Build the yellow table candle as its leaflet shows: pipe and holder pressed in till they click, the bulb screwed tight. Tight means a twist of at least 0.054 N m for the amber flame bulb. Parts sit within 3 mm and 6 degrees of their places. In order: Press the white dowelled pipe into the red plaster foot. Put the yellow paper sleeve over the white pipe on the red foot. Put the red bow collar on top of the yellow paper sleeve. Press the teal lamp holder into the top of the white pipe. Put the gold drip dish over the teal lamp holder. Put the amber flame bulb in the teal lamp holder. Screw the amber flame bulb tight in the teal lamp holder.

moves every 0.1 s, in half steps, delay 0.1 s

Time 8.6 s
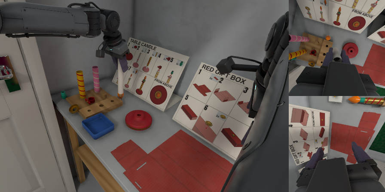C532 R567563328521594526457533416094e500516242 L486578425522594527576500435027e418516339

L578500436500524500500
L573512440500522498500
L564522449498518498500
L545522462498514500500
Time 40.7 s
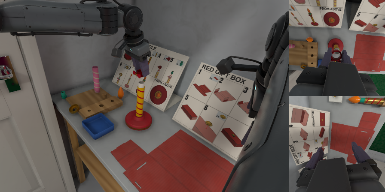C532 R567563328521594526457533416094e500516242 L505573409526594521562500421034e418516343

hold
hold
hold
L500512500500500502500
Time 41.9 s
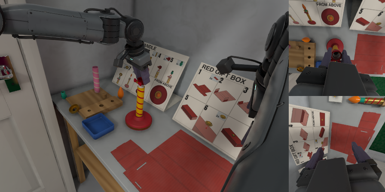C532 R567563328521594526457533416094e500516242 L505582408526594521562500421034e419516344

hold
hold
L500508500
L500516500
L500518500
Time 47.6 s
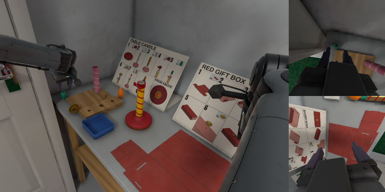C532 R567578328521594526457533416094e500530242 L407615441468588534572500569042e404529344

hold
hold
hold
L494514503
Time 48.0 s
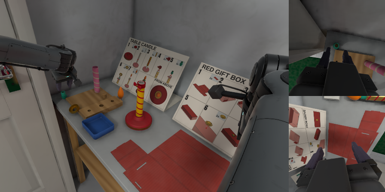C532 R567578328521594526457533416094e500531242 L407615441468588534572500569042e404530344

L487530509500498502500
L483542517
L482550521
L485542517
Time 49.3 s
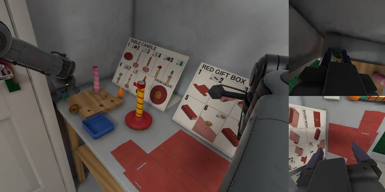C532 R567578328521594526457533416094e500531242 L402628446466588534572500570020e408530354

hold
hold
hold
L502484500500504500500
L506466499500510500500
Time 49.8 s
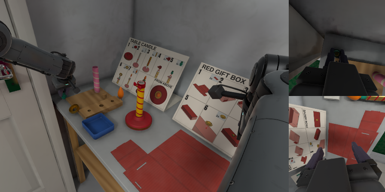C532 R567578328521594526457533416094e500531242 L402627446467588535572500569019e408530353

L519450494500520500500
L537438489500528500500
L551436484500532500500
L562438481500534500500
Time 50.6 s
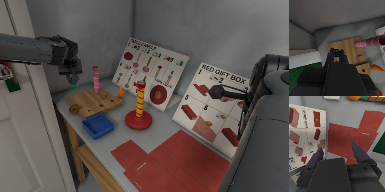C532 R567578328521594526457533416094e500531242 L422602439484588545595500533019e395528337

L574450476500536500500
L574452474500534500500
L574452474500534498500
L575454472500536498500
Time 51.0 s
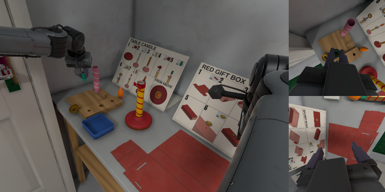C532 R567578328521594526457533416094e500531242 L439591433497588548600500506019e390526335

L577456472500536500500
L579458472500534500500
L581460471500534500500
L581462471500534500500
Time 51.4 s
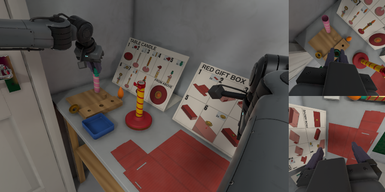C532 R567578328521594526457533416094e500531242 L458580426511588547597500476019e389525336

L581464471500536500500
R500500500 L583466469498536500500
L585468467498534500500
L585474467500534500500
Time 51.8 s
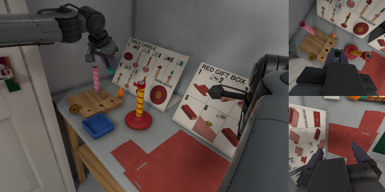C532 R566578328521594526457533416094e500531242 L474573420522588542589500454019e392527338

L583478467500534498500
L583482465500536498500
L583488465500534500500
L577494468500530500500
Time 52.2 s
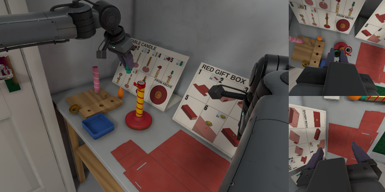C532 R567578327521594526457533416094e500531242 L495568411533588535571501430019e403530340

L558498477498524500500
L540502483498516500500
L519502492500508500500
hold
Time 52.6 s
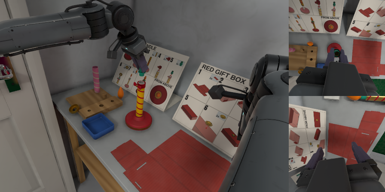C532 R567578328521594526457533416094e500531242 L505568408538588529561500421019e410531340

hold
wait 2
L500500500
hold
hold
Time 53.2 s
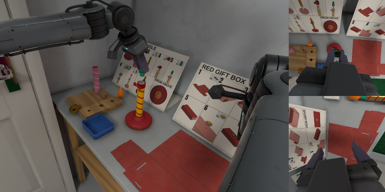C532 R567578328521594526457533416094e500531242 L504568408538588529561500421019e410531340

L498512500500500498500
L498522500500500496500
L498528498
L500528500
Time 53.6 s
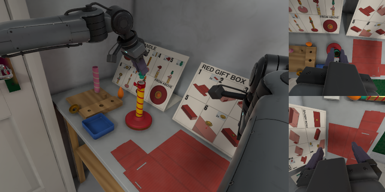C532 R566578327521594526457533416094e500531242 L504572407539587530561499421019e409531339

L500522500e487498513
L502514500e489498513
L500512502e496498504
L500510500e500500498
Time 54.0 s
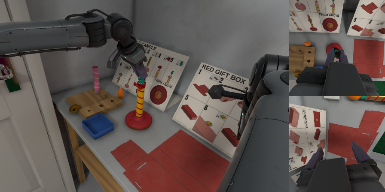C532 R566578328521594526457533416094e500531242 L504576407539587530561499421019e407530341

Le498500500
hold
hold
L500510500
L500516500
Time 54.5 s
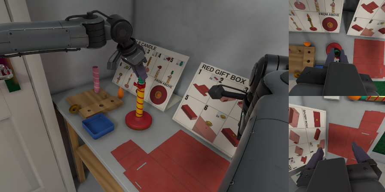C532 R567578328521594526457533416094e500530242 L504577407539587530561499421019e407530341

L500520500
L500520500
L500520500
hold
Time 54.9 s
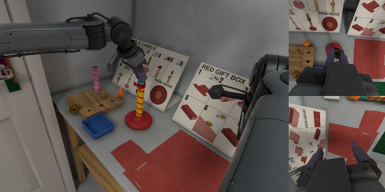C532 R566578328521594526457533416094e500530242 L504579407539587530561499421019e407530341

hold
L500508500
L500504500
L500500500
L502496500
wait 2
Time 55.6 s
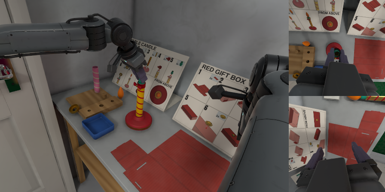C532 R566578328521594526457533416094e500531242 L504579407539587529561499421019e407530342

hold
L500496500502500498518
hold
L500496502500500500500
hold
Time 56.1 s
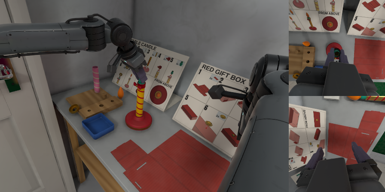C532 R566578327521594526457533416094e500531242 L504579407539587530561500421023e406530342

hold
L500502498
hold
hold
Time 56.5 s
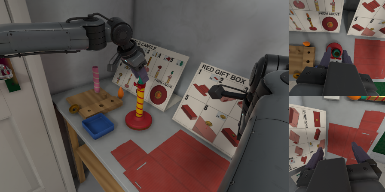C532 R567578328521594526457533416094e500530242 L504579407539587530561500421037e407530342

hold
L492486495498490498500
L485470491496480496531
L477460486495474494500
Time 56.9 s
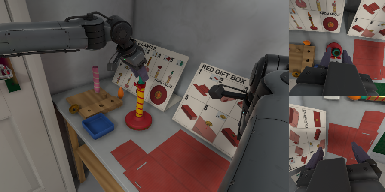C532 R567578328521594526457533416094e500531242 L503576407539587531565498424037e406530342

L473454486493468493500
L469450485493466493500
L469452485493468493500
L481472490494480496500
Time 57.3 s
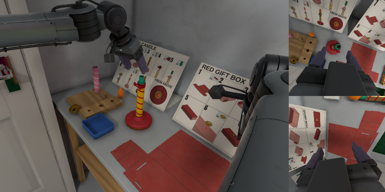C532 R566578328521594526457533416094e500531242 L496565403535587536583490445068e397528343

L494492498
hold
hold
hold
L498502504500498500500
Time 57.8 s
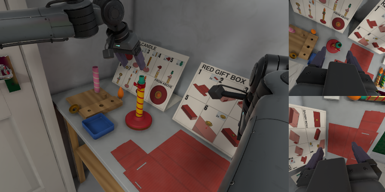C532 R567578328521594526457533416094e500530242 L495564403534587536584488447068e397528343

L493506511498490498500
L486512521494480496500e502502498
L479520530493470493500e504502496
L471528540489462493500e509502493
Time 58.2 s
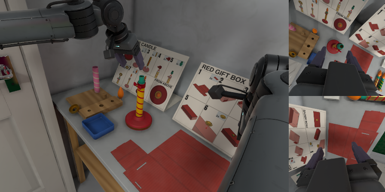C532 R567578328521594526457533416094e500531242 L493566406532587537589485457068e397528343

L462534545487452491500e509502489
L452540550485444489500e509502487
L442546551483436485500e509502483
L432552551483430485500e509502483
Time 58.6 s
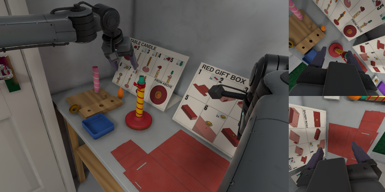C532 R567578328521594526457533416094e500531242 L484574417524589539597475497068e400529339

L422560546481424484500e511502483
L414564539479420482500e512502481
L407566528481418482500e510500481
L404570516481418482500e510500479
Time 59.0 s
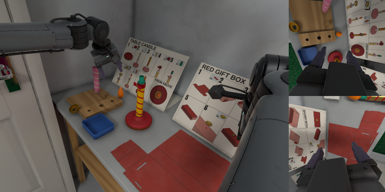C532 R567578328521594526457533416094e500531242 L469585425515592537582467548068e402529336

L403572504481418482500e510500479
L404568494481420484500e510500479
L411564485483424487500e510500481
L418562475485430489500e510498481
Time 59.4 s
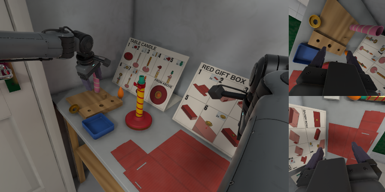C532 R567578328521594526457533416094e500531242 L447601427506595529533470590068e405529331

L426556472487436491500e507498483
L436548469489444491500e505498484
L448538472491454493500e503498486
L460530475492464495500e503498490
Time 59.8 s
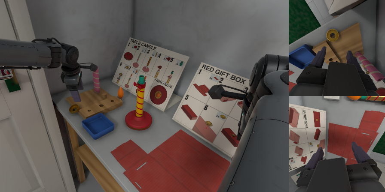C532 R567578328521594526457533416094e500531242 L431614421501598521483480596068e407529327

L473520482494474498500e503500492
L485510489498486500500e502500494
Le500500498
L500502498500500500500
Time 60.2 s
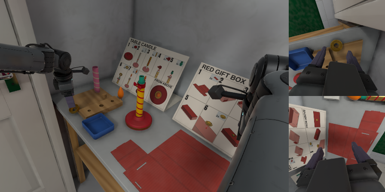C532 R567578328521594526457533416094e500531242 L424618416500599517463484592068e408529325

hold
hold
L500502500502510502500
L500506500506520504500
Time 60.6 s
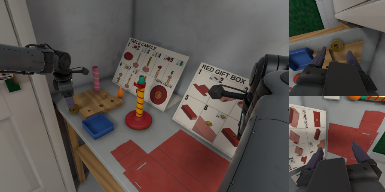C532 R567578328521594526457533416094e500531242 L425619416500598518466483593068e407529325

L498510498509524507500
L498510498509526509500
L500514500509528509500e459492511
L500522504509526507500
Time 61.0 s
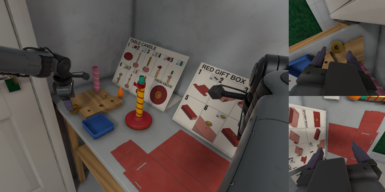C532 R567578328521594526457533416094e500531242 L424621416498597525486475596068e399527326

L497534508506518504500
L499540510
L503534512
L501526508500500500500
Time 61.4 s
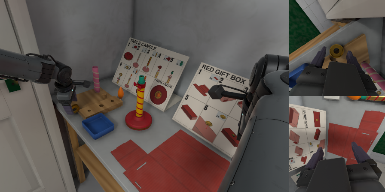C532 R567578328521594526457533416094e500530242 L424629418498596527494473596068e399528331

L500514504
hold
hold
L500498500500500500470
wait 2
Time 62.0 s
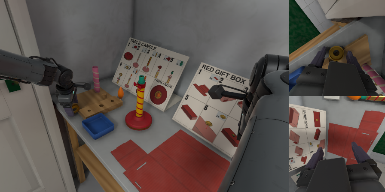C532 R567578328521594526457533416094e500530242 L424631419498596527495473596068e399528332

hold
hold
hold
hold
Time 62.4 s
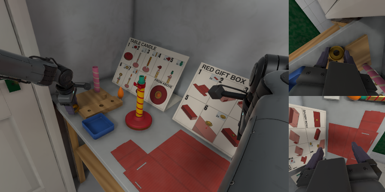C532 R567578328521594526457533416094e500530242 L424631419498596527495473596048e399528332

hold
L500484500502506502500
L500466500502514502500
L500452500502524504500e463488487
L502444502503532506500e455486490
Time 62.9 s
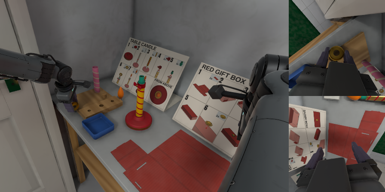C532 R567578327521594526457533416094e500530242 L424624418499596529505472596048e395527330

L504440500503534506500e457484490
L506440500503534506500
L508438501503536506500
L508440501503536508500
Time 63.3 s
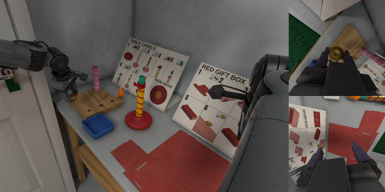C532 R567578328521594526457533416094e500530242 L425610419502595531532470590048e385523328

L510440499503534508500
L514440499503534506500
L516442499503536506500e476490504
L518442499503536506500e479492506
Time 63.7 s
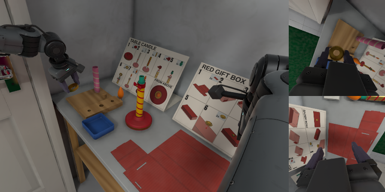C532 R567578327521594526457533416094e500531242 L428597418505594533557470577048e379520328

L522442498503534506500e490494505
L526444496501534506500e500498506
L530448497503534506500e505504508
L532450499503536508500e513510511
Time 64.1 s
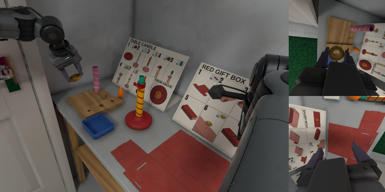C532 R567578327521594526457533416094e500530242 L433586418509594534574471560048e378519328

L537452495503536508500e525516514
L543454496503534506500e535520513
L547458494501534506500e547524516
L549462494501534506500e557526519
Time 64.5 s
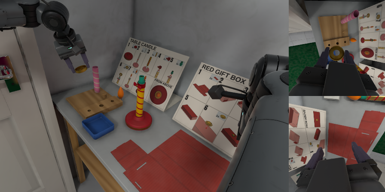C532 R566578328521594526457533416094e500531242 L441575417513593533589474537048e382522331

L553468494503534506500e567528520
L557474493503536508500e592532508
L559478491503536508500e619530492
L561482489501534506500e628522483
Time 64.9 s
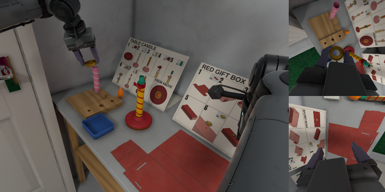C532 R567578328521594526457533416094e500531242 L455567415518593532598479507048e403529333

L561488491501534508500e610510483
L563490491503534508500e577502488
L561490491503534506500e542502497
L561492491503536506500e522500506
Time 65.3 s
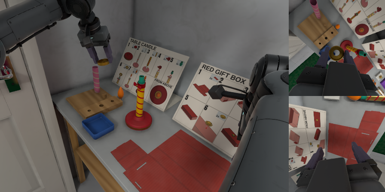C532 R567578327521594526457533416094e500531242 L469565413521594529597485481048e421531331

L561496491503534506500e509502513
L561498491503534506500e504504518
L561500491503536506500e502502520
L563502491503536506500e502502524
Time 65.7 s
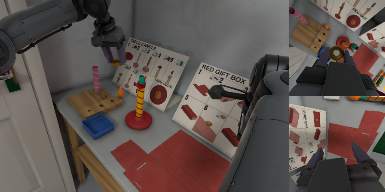C532 R567578328521594526457533416094e500530242 L482564411523594525589491455048e423531335

L561504491503534506500e509502531
L561504489505534506500e517500538
L561504489503536506500e521500538
L559506491503534506500e523498536
